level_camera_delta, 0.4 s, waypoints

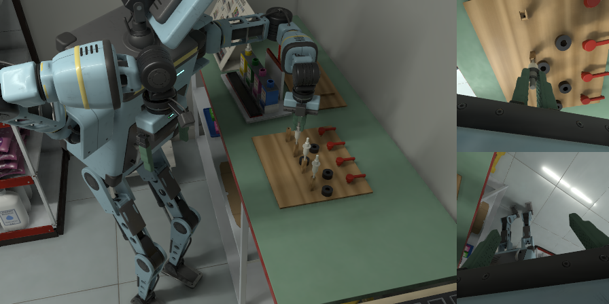R -140 662 747, 0 100 0, -56 0 -83, 110. L 233 949 1188, 0 100 1, 98 0 -22, 13. Base. Camera 1091, 0 67 75, 100 0 0

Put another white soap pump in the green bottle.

R500500500 L500486500500500500487
